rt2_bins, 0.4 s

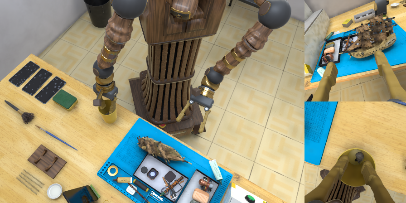R 362 -381 97, 22 -9 -97, -65 -75 -8, 29. L 517 -77 125, 67 -60 -44, -69 -72 -8, 80. Camera 884 -325 1036, -47 12 -87, 22 98 2

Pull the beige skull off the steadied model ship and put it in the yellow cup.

0 128 128 128 128 128 128 182 128 128 128 128 128 128 52
